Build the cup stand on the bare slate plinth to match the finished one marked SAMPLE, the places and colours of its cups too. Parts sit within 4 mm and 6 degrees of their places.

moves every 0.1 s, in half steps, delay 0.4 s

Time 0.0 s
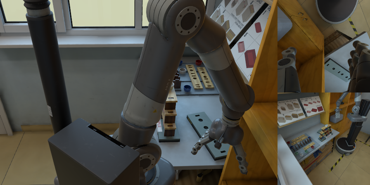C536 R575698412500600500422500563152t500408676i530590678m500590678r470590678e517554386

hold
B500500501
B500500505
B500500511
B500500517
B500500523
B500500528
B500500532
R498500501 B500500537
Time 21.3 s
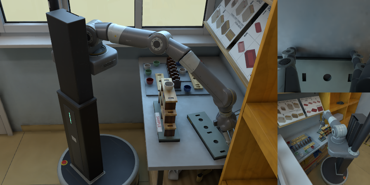C536 R617754493526597505523499403152t500408676i530625657m500590678r470623659e528642540

R466498501500504503500
R455498505498508506500
R443502508498510509500t500497499
R437504511499512507500
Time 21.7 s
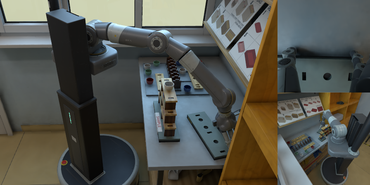C536 R615754493526596505523499403152t500408676i530625657m500590678r470623659e527639540

R436506515501514506500t500492496
R435506520501512506500t500490495
R438504522500512503500t500488494
R447504521500512503500
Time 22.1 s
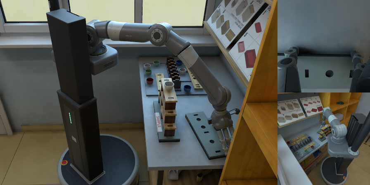C536 R608754494523597502515498401152t500414679i530625657m500591678r470623659e527629543

R454504519500510503500t500493497m500497501
R462504518502510501500m500496502r500502498
R476504514t500496498m500495502
Rt500499499r500499500
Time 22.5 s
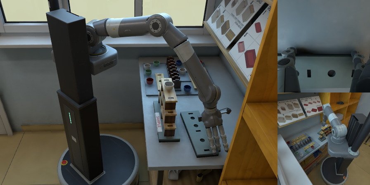C536 R596754497522598499505498400152t500406675i530625657m500593677r470624658e525619545

Rm500493503r500502498
Rt500501500m500492503r500500499
R489504501m500492503r500500499
R498502486503500503500t500501501m500491503r500500499
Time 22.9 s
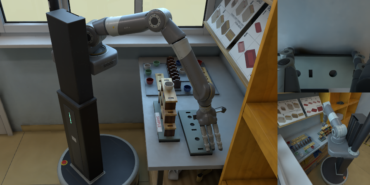C536 R593754499522598498503498400152t500403674i530625657m500594677r470624658e525616546

R505496471503498503500t500502501m500491503r500500499
R507474472502494501500t500503502r500500498
R503452484502488501500t500504502m500502500r500504496
R496448489500472503500m500505499r500505495
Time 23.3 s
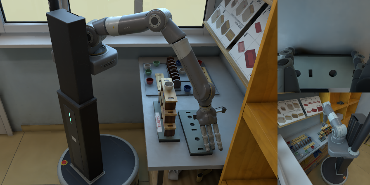C536 R593753498521598499503498400152t500404674i530625657m500590678r470622660e525617546

R493462484499458507500
R492480475498450509500
R492494475498444509500m500501499
R489500476495444509500
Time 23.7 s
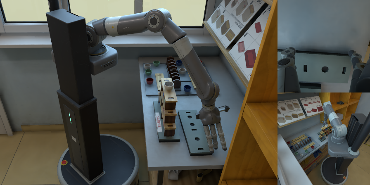C536 R593745494519598501515498401152t500407676i530625657m500588679r470622658e523615543

R487500474494444508500t500504500m500496499
R488502473494444508500t500512500m500488500
R488502470492444507500m500488500
R484502469493446505500t500510500m500489500
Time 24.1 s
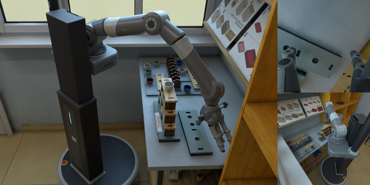C536 R591743488511599505554498416152t500407676i530625657m500590678r470624657e521618538

R484500466492444504500t500508499m500489499
R480502461492444504500t500507500m500489500
R478504457490446502500t500506500m500489500
R475512452490450502500t500507499m500488500
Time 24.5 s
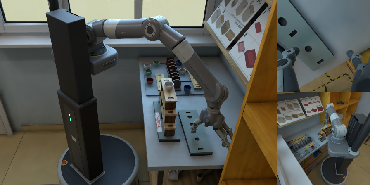C536 R588743482505600504585498448135t500419676i530625657m500577678r470624657e520622533

R473516445492456501500t500507499m500488500
R476520450494470501500t500508499m500488500
R480518458496482499500t500509500m500488500
R488512480t500509500m500488500
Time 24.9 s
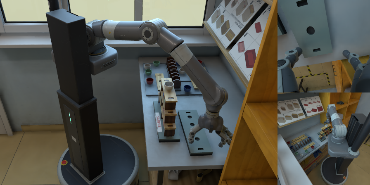C536 R583744472502600498599498488114t500427676i530625657m500564678r470624657e517624528

R497502495t500509500m500489500
Rt500510500m500495500
Rt500510500m500496500
Rt500510500
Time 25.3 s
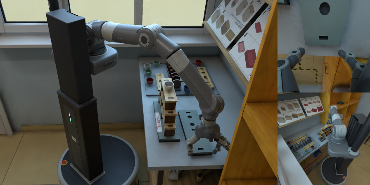C536 R579748463503600496600497504090t500436676i530625657m500549678r470624657e514628524

R500498500t500511500
R500496500499500502500t500501500m500496500
Rt500508499i500496504m500484497r500497503
Rt500505500i500501500m500499500r500501500
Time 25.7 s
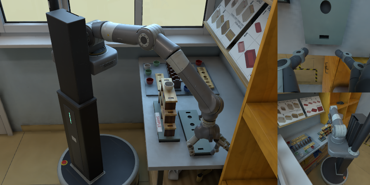C536 R579748463503600495600497504074t500446676i530625657m500543678r470624657e514628524

R500500500t500505500m500503500
Rt500503500i500501499
Ri500501499
R503508500t500501500
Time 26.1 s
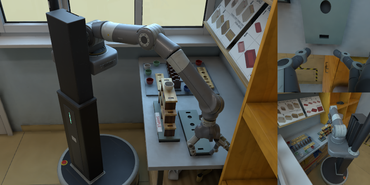C536 R579748463502600495600498504057t500453675i530623658m500533677r470623658e515628524

R507518501502500501500
R506524502
R502524501
R500518500
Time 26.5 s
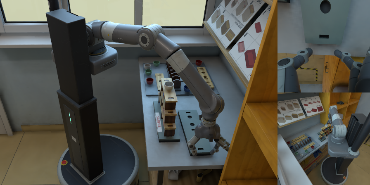C536 R579748463502600495600498504062t500456676i530623658m500541678r470625657e515629524

R500514500
hold
R500502500
hold
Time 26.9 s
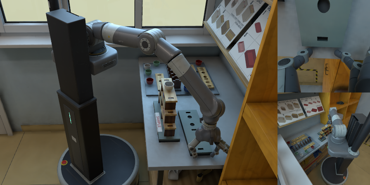C536 R580753463502600496600499504062t500456676i530623658m500541678r470625657e516634523

hold
R500500510
R499498520
R499498530
R498500537
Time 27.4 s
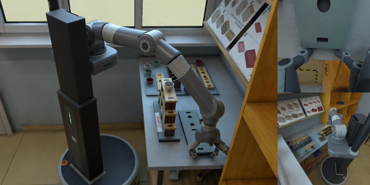C536 R580754463502600495600498504062t500456676i530623658m500541678r470625657e516635523

R498500550
R500500561502502501500
R501500560
R502500555
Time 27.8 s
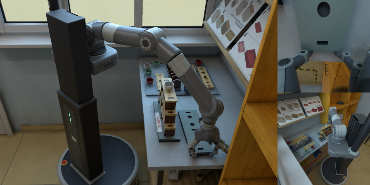C536 R580754466502600494600498505062t500456676i530623658m500541678r470625657e516630525

R499500553
R499500556m500501501
R500500554
R500500551
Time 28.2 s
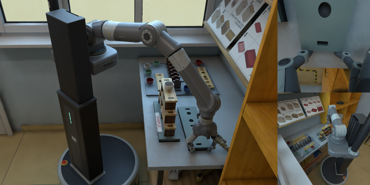C536 R579754476502600494600498505062t500456676i530623658m500541678r470625657e518623530

R499500546
R500500538m500501500
R500500526
R502500517
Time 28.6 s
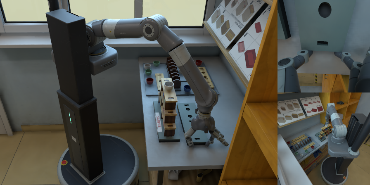C536 R579754485502600494600498505062t500456676i530623658m500541678r470625657e519618534

hold
hold
R499488502502502501500
R496470492502504501500m500502500
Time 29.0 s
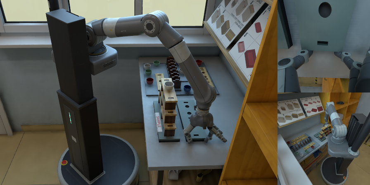C536 R579754490502600494600498504062t500456676i530623658m500541678r470625657e520617536

R493442492500502500500t500501501
R487422497500498500500t500496501m500504500
R482402501502494501500t500488500m500512500e464428507
R476388501502492501500t500479500m500520500
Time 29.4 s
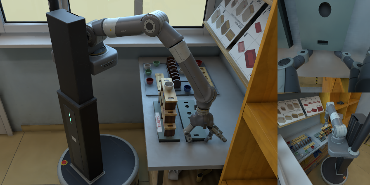C536 R579751489502600495600498503063t500456676i530623658m500542678r470625657e519615536

R473380501502492501500t500474499m500525499
R475382508503492503500t500471499m500527499
R473382511503492503500t500471499m500527499
R466384514503488503500t500476500m500519501
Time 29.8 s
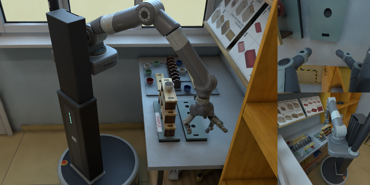C536 R575730489502600495600498507082t500447676i530623658m500552679r470625657e511599538

R456392523503484503500t500484500m500513500
R447404534503480503500
R442426553505476504500t500497499
R441448568505472504500t500500499
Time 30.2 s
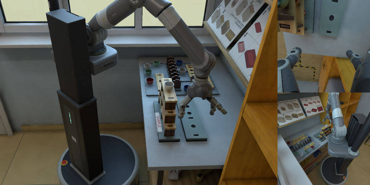C536 R569704491503600496599498515147t500415676i530623658m500585678r470625657e500582544

R442474585505470504500
R445496600506468505500
R452516608506468505500t500499500
R461530610505472504500
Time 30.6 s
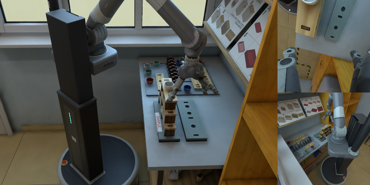C536 R556687502503600499594498533152t500408676i530623658m500590678r470625657e485568553

R467536612505474504500
R471538613505474504500
R474538612505474504500
R478538613503476503500
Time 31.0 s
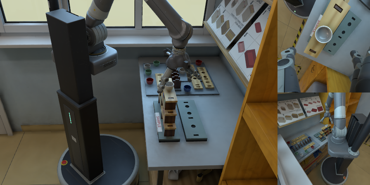C536 R545689525501600502584498554152t500407676i530623658m500590678r470625657e476560562

R481540613503476503500
R481538613503476503500e512502514
R484538613503478503500e517504514
R485538611503478503500
